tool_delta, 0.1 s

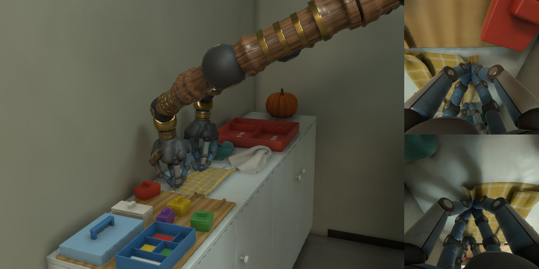R -34 610 1589, -10 98 -18, 34 -14 -93, 3, tips 0 -12 180, 14 2 180, 0 11 182, -11 0 182. L -117 609 1437, 8 98 17, -94 13 -32, 4, tips 0 11 180, 10 -1 181, -1 -13 182, -11 -1 182. Base. Camera 1391, -1 29 96, 100 4 0

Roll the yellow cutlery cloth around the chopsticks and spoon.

R501500504500500500497t500503499i497498499m500490498r510500498 L502500504500500500496t500491500i492501499m501511499r510501498 B500500500
